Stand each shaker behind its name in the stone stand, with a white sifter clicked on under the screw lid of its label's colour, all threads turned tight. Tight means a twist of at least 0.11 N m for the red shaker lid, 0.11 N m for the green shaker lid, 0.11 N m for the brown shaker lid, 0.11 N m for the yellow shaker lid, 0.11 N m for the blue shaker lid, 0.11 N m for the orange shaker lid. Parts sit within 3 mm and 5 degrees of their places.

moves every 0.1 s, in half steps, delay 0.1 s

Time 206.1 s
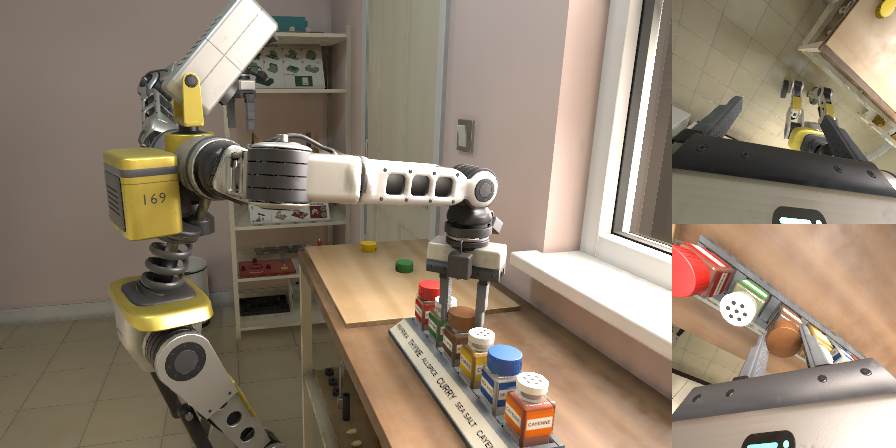C514 R547586437500600500587500451048e479523413 L432523614500600500557500418110e368496634

hold
R500500500500492500500
R502500501500454500500
R502500501500412500500
R500500500500394500500e497510497
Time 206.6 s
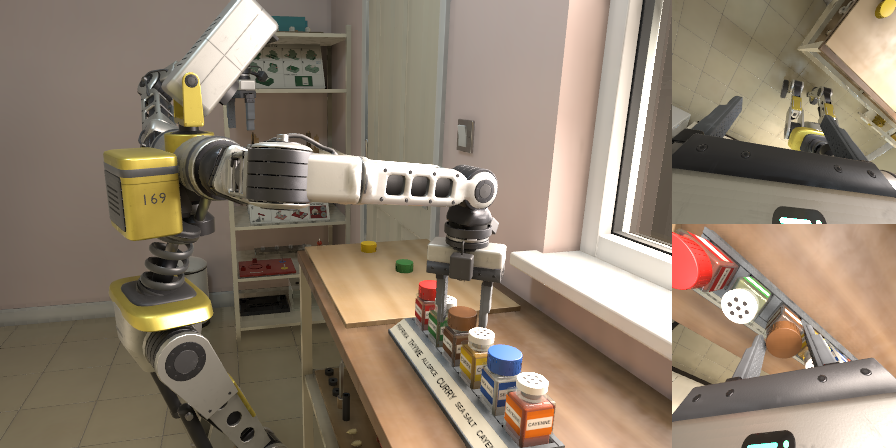C514 R547586437500600500594500465053e480523413 L432523614500600500557500418110e368496634

R498500499500392500500
R500500500500392500500
R500500500500392500500
R499500502500392500500
R500500500500392500500e502504501
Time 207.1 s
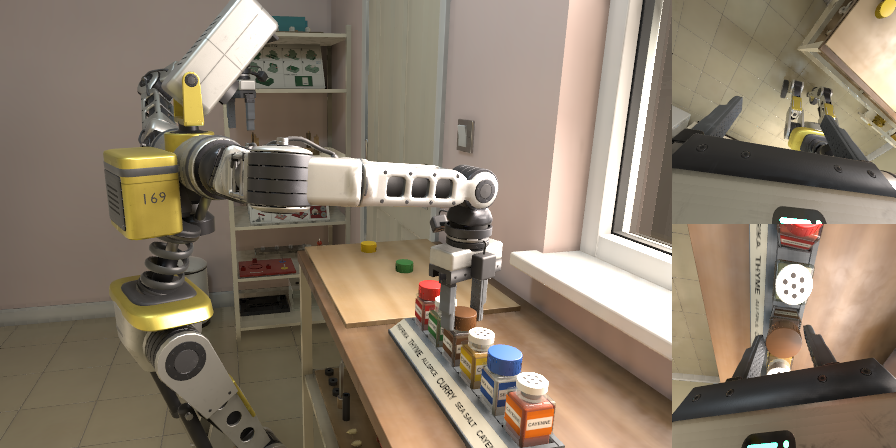C514 R547586437500600500578500563053e480524413 L432523614500600500557500418110e368496634

R500500500500392500500
R500500500500392500500
R500500500500392500500e502504501
R500500500500392500500
R500500500500392500500
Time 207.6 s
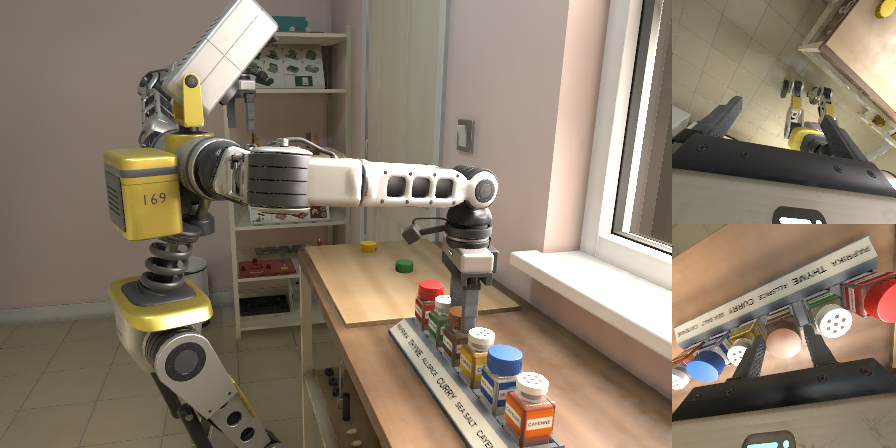C514 R547586437500600500485500599053e480525413 L432523614500600500557500418110e368496634

R500500500500392500500
R500500500500390500500e499510498
R500500500500390500500
R500500500500392500500
R500502500500392500500
